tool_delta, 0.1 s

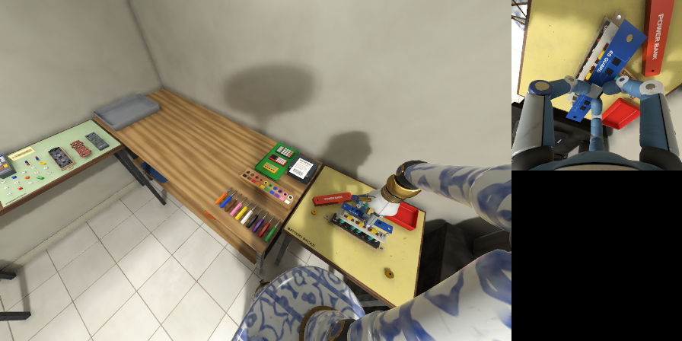R 408 593 270, 1 100 1, 58 -1 82, 20, tips 0 -18 132, 15 9 132, -16 9 132. Base. Camera 1505, 0 77 63, 100 0 0

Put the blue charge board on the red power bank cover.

R535527489501500483485t500517487i478487479m523487479 B500500500
